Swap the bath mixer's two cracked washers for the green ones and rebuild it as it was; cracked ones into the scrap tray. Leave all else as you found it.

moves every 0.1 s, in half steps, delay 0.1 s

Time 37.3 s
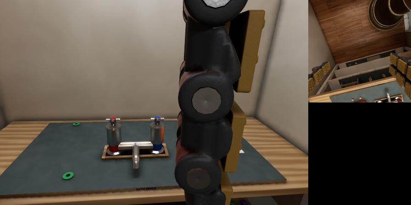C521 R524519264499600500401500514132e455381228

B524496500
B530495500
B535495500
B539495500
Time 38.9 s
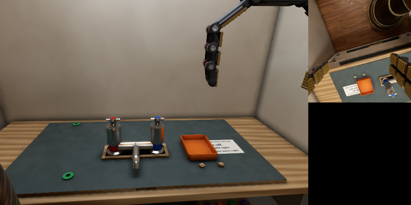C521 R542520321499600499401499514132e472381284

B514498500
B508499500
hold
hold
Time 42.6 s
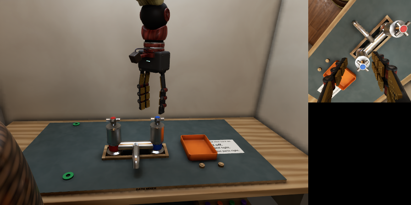C521 R502558397500600500422500562060e470408338

R509508521501502502500
R519520543501504502500
R523540549500504500500
R518554538
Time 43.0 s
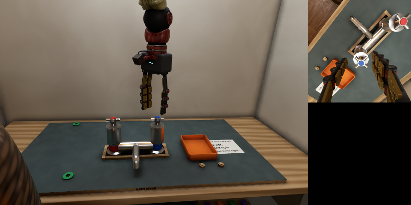C521 R504561402499600500423500563060e471411341

R508560519502502499500
R501554504
R497532495
R497510495
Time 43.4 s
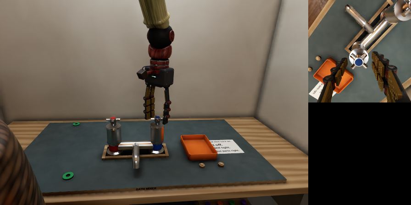C521 R506573406499600500423500564060e475421347

hold
R498498497500500500460
R499498498500500500460
R499496498500500500460
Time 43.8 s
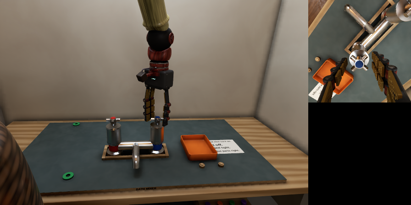C521 R506574406500600500423500564060e475423347

hold
hold
R496496498500500500460
R496498498500500500460
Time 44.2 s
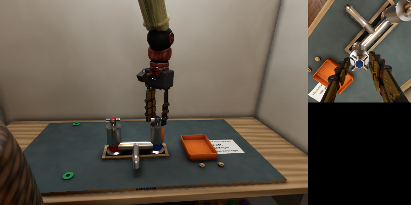C521 R506573406500600500423500564042e475422347

R499498498500500500461
hold
hold
hold
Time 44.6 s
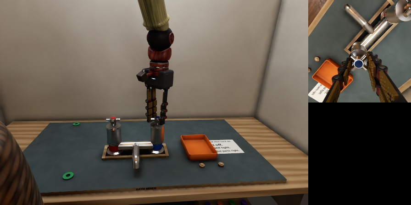C521 R506573406499600500423499564035e475423347

hold
hold
hold
R499486496
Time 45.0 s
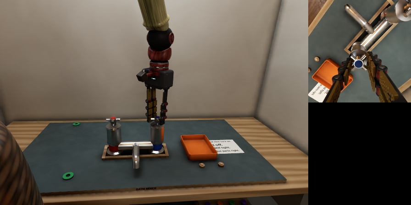C521 R506573406499600500423499564035e475423347

R499474496
R499462498
R499464496499502498500
R499462491500508500500
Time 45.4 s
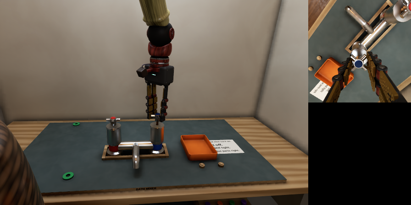C521 R506569406500600500424500564035e474420346

R501462480500516500500
R504468463500526500500
R508480444500532500500
R512498435500536500500
